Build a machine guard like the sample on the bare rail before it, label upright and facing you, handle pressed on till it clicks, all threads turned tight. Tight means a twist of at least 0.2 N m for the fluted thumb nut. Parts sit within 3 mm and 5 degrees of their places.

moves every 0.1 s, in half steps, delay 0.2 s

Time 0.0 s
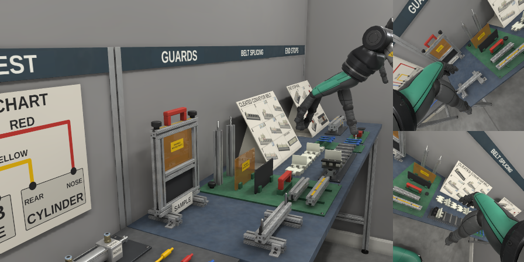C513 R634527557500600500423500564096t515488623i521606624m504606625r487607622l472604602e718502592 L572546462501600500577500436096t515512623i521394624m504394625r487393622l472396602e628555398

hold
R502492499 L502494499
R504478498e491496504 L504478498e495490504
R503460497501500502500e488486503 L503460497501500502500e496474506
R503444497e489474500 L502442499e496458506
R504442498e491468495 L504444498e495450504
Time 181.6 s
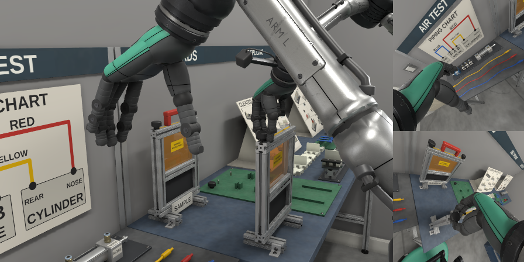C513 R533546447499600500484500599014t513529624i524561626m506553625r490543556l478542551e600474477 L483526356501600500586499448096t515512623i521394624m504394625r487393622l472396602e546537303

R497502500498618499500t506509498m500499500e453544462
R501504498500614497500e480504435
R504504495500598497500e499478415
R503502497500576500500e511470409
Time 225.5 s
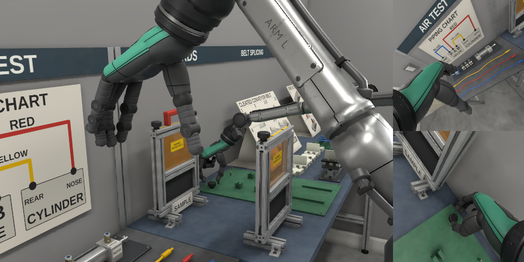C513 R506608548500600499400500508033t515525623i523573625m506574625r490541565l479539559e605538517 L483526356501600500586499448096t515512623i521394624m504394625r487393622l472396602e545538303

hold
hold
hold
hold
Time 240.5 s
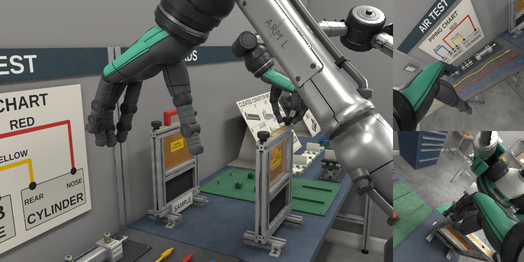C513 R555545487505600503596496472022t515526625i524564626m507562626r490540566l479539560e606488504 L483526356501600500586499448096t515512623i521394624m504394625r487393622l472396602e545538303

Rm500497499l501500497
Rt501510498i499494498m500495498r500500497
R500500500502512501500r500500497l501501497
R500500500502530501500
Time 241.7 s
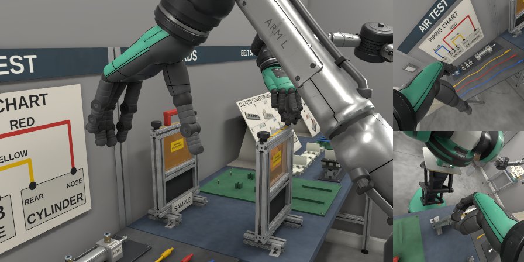C513 R554545487506600504519503402019t514528625i524563626m507562625r490541557l479541552e622497519 L483526356501600500586499448096t515512623i521394624m504394625r487393622l472396602e545538303

R501500498508620506500r500501499l500501499
R501500498508620506500e594488498
R503500500508616506500
R502500501508612506500t504513497m500496499r500502499e557466479
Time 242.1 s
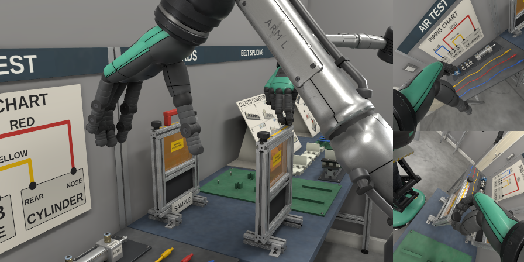C513 R554545487506600504440507420019t514528624i524562625m506562625r490542556l478542551e642500524 L483526356501600500586499448096t515512623i521394624m504394625r487393622l472396602e545538304

R500500500508608506500e533468481
R500500500506604505500e507478488
R500502500507604503500e477488497
R500500500509610505500e451476491
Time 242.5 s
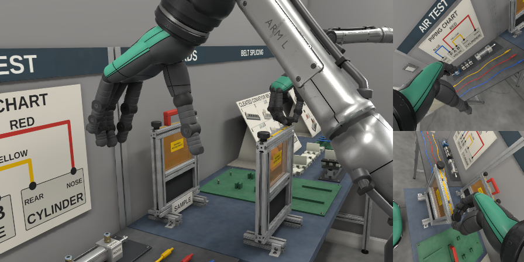C513 R555545486505600503402506483019t515528624i524562625m506562625r490543556l478542551e654495522 L483526356501600500586499448096t515512623i521394624m504394625r487393622l472396602e545538303

R500500500510616503500e425460481
R498500499509620505500
R498500499509620505500
R498500499510620503500e396434432
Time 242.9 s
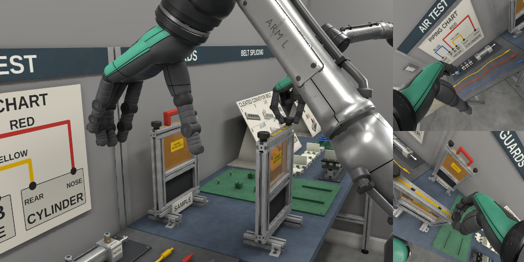C513 R555545487505600502417503556019t515528624i524562625m506562625r490543556l478542551e647491520 L483526357501600500586499448096t515512623i521394624m504394625r487393622l472396602e545538304

R498498499509620502500e398442423
R498498499509620502500e406454419
R500498500509620502500
R500498500509620502500e421490442
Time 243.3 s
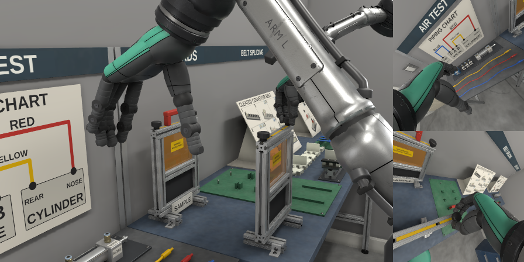C513 R555545487504600503484498599019t515529624i524563625m506562625r490543556l478542551e628479508 L483526356501600500586499448096t515512623i521394624m504394625r487393622l472396602e545538304

R501500498507620503500e433490439
R501498498507620503500e445492443
R501498498506614502500e457500458
R500498500504592501500e470488448
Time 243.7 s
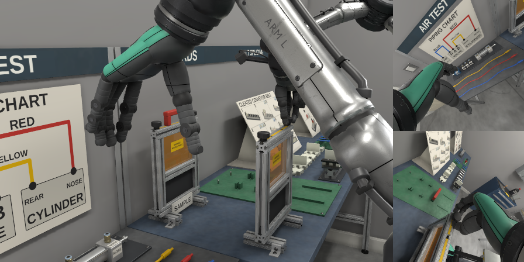C513 R554545487504600503562495578019t515529624i525563625m506562625r490543556l478542551e613475496 L483526356501600500586499448096t515512623i521394624m504394625r487393622l472396602e545538303

R500498500503566503500e481474431
R500498500503534503500
hold
hold
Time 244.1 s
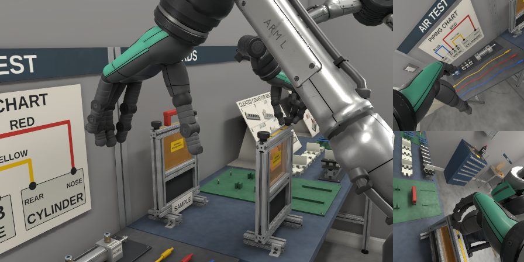C513 R554545487505600504595494531019t515529624i525563626m506562625r490543556l478542551e606473485 L483526357501600500586499448096t515512623i521394624m504394625r487393622l472396602e545538303

hold
hold
hold
R502498501
